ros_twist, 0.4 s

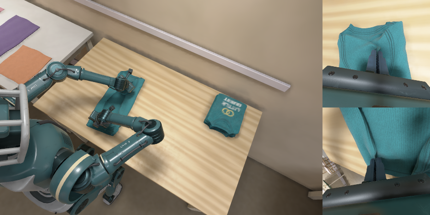R 312 35 824, -5 55 -83, 10 -83 -56, 3. L 635 6 839, 56 17 -81, -17 -94 -31, 3. Base. Camera 111 -490 1844, 42 20 -89, 49 -87 3

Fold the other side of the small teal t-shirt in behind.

right_twist: {linear: {x: 0.000, y: -0.002, z: -0.001}, angular: {x: 0.00, y: 0.00, z: 0.00}}
right_gripper: {position: 0.005}
left_twist: {linear: {x: -0.001, y: -0.003, z: -0.004}, angular: {x: 0.00, y: -0.01, z: -0.01}}
left_gripper: {position: 0.006}
cmd_vel: {linear: {x: 0.000, y: 0.000}, angular: {z: 0.000}}
